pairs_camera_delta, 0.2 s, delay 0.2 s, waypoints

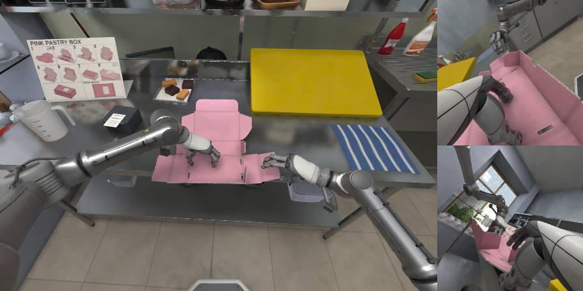R 190 95 685, -64 20 74, -61 -72 -33, 60, tips 12 12 134, 26 88 135, 7 89 135, -10 44 71. L -62 71 751, 1 66 75, -100 4 -3, 69, tips 11 -7 134, 26 -93 135, 7 -92 135, -11 -43 71. Base. Head 0 49. Camera 1478, 0 -66 -75

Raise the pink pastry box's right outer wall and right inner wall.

R: position x=-15 y=-27 z=-22 rotation rx=-2.1 ry=+0.7 rz=-5.2 grip=-1 thumb thumb_x=+1 thumb_y=+0 thumb_z=+0 index index_x=+0 index_y=+0 index_z=+0 middle middle_x=+0 middle_y=+0 middle_z=+0 ring ring_x=+0 ring_y=+0 ring_z=+0 | L: position x=-2 y=+11 z=+11 rotation rx=-0.4 ry=-1.1 rz=+1.1 grip=+1 thumb thumb_x=+1 thumb_y=-4 thumb_z=+0 index index_x=+0 index_y=+0 index_z=+0 middle middle_x=+0 middle_y=-6 middle_z=+2 ring ring_x=+0 ring_y=-1 ring_z=+0 | base forward=+0 left=+0 turn_left=+0.0 | head pan=+0.2 tilt=+0.0
